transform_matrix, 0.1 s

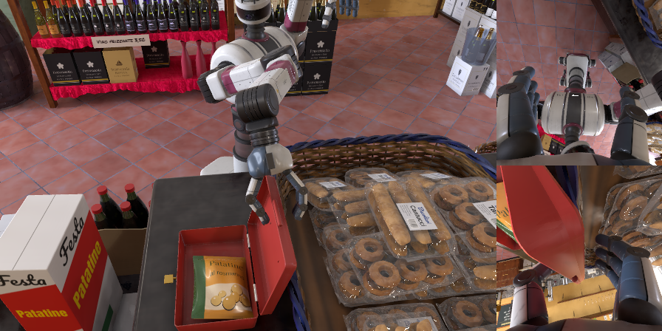R 620 -628 189, 51 -31 -81, 70 70 17, 50, tips 0 -34 145, 23 33 147, 0 33 147, -23 33 147. L 389 -6 399, 0 0 -100, 0 -100 0, 126, tips 0 76 145, 23 -74 147, 0 -74 147, -23 -74 147. Camera 906 -1080 747, -49 60 -63, 78 63 -1
right matrix: -0.510 0.695 0.506 0.620 0.646 0.699 -0.308 -0.628 -0.568 0.170 -0.806 0.189; gripper: 0.050; thumb: 0.000 -0.034 0.145; index: 0.023 0.033 0.147; middle: 0.000 0.033 0.147; ring: -0.023 0.033 0.147
left matrix: 1.000 0.001 0.001 0.389 0.001 -1.000 -0.001 -0.006 0.001 0.001 -1.000 0.399; gripper: 0.126; thumb: 0.000 0.076 0.145; index: 0.023 -0.074 0.147; middle: 0.000 -0.074 0.147; ring: -0.023 -0.074 0.147

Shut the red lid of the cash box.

right matrix: -0.506 0.695 0.511 0.614 0.650 0.697 -0.304 -0.634 -0.567 0.178 -0.804 0.191; index: 0.023 0.034 0.147
